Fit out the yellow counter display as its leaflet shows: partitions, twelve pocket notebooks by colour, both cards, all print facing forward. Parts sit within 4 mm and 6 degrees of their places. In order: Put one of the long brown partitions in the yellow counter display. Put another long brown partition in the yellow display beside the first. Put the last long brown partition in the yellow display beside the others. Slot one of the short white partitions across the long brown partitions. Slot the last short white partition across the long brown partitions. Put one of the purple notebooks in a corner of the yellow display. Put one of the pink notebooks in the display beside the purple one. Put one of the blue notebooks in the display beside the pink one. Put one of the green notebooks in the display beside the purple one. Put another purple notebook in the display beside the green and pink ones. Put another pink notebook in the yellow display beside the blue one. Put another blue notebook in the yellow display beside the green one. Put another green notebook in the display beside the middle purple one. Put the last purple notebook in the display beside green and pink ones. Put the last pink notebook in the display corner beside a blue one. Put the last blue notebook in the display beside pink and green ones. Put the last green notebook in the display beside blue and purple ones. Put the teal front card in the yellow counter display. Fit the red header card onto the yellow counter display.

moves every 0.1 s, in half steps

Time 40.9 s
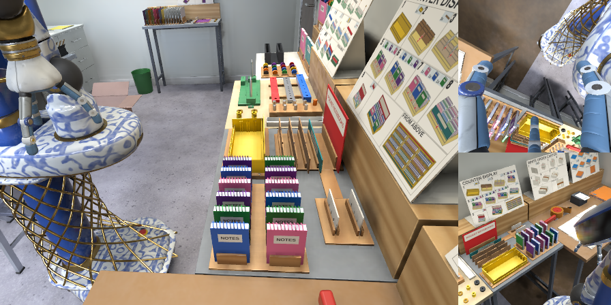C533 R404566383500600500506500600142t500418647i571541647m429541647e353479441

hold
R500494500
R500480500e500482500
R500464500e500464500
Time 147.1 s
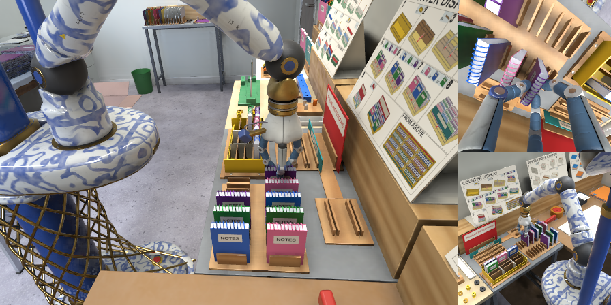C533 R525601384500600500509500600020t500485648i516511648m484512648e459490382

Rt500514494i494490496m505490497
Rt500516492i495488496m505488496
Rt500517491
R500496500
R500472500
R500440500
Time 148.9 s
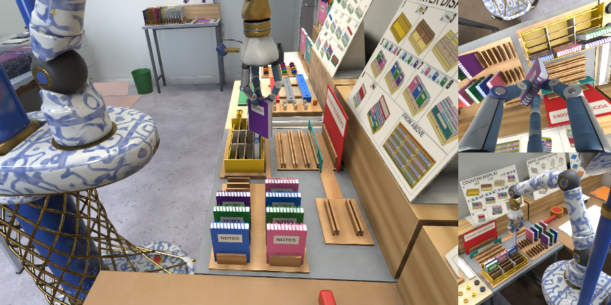C533 R516569415504600502579496562019t500485648i516511647m484511648e442470403

R468500597502578499500
R468502597501576497500
R472504591501572497500
R475510582501562497500
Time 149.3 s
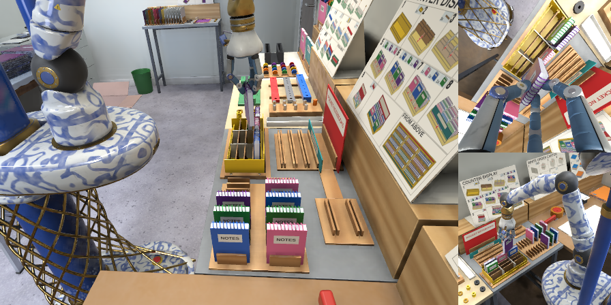C533 R509569437506600499600494506019t500485648i516511647m484511648e438468413

R487534557502542499500
R499558535502520499500
R505564517
R505554511
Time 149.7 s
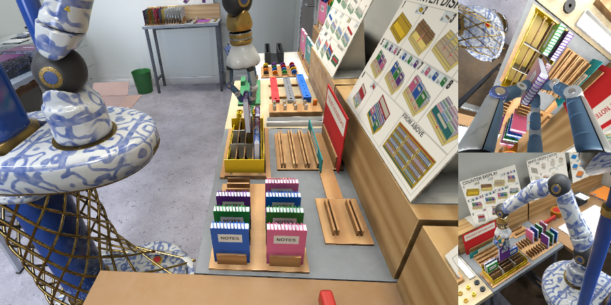C533 R509581444507600499599493492019t500485648i516511647m484511648e443471418

R503536507
R502520504
R500508500
R500502500
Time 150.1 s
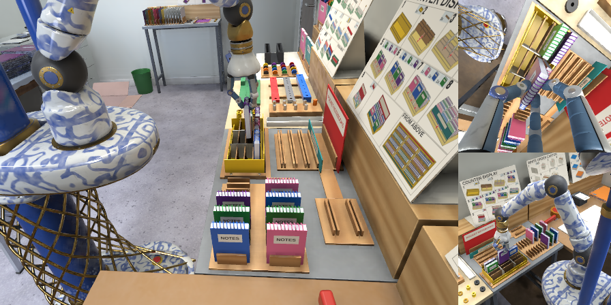C533 R509585445507600499599493492019t500485648i516511647m484511648e446473419

R500500500
hold
R500500500500502500500
R500498500
hold
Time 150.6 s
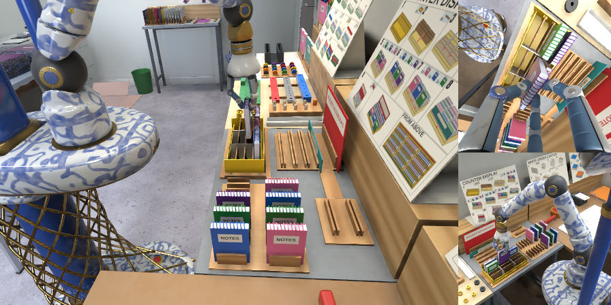C533 R509585445507600499599493491019t500485648i516511647m484511648e446473419

hold
hold
R498506496499500498500
R496514495498500496500
R497522497498500496500e508506499
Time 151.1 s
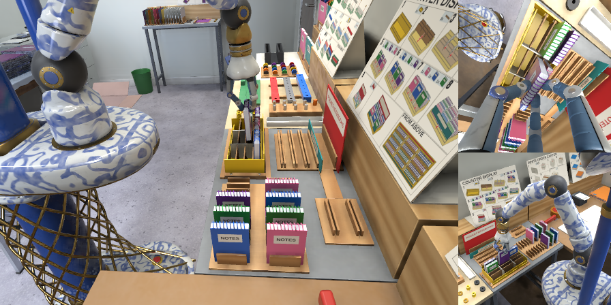C533 R509587445508600499599491491019t500485648i516511647m484511648e446473419

R497530499
R500538500
R500544500
R500544500
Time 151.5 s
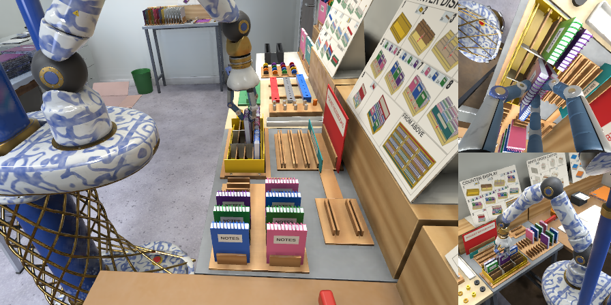C533 R509595445509600498599491491019t500485648i516511647m484511648e451476420

R500540500
R502528499
R500518500
R500510500
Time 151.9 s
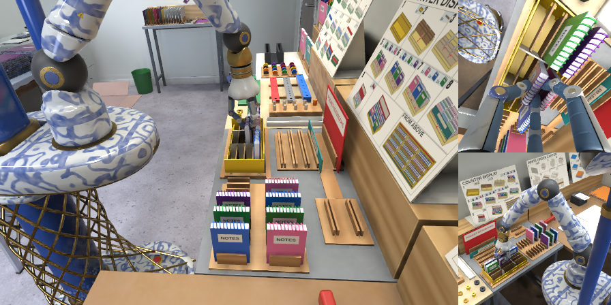C533 R509601445509600498599491491019t500486648i516511647m484511648e454479421

hold
hold
R499504498t500501499i497495498m503495498
Rt500500501i499500500m501500500
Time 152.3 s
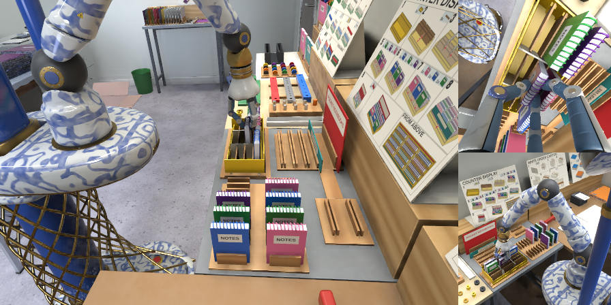C533 R509601445509600498599491491020t500484648i515511647m485511647e454479421

Rt500499500i501501500m499501500
Ri502501500m498501500
R500496500t500499499i503501500m497501500
R500486500t500498499i504501500m496501500
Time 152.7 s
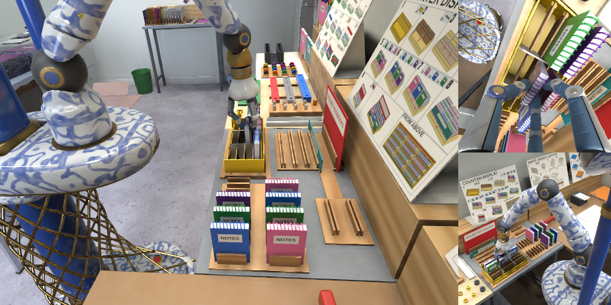C533 R509601445509600498599491491024t500482648i517513647m483513648e454479421

R500466500t500490499i508503500m492502500
R502448495500496500500t500490499i508503500m492502500
R508450471500482500500t500493499i506502499m496501499
R513464443501464502500t500498499i501499499m500499499
